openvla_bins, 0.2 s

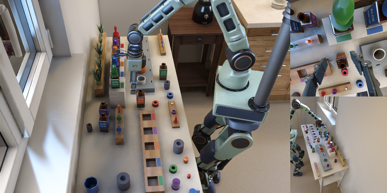R -58 -54 1387, -7 72 69, -6 -69 72, 69. Base. Camera 1067, 0 -72 -69

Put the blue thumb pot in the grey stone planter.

119 153 100 128 126 130 128 128 128 128
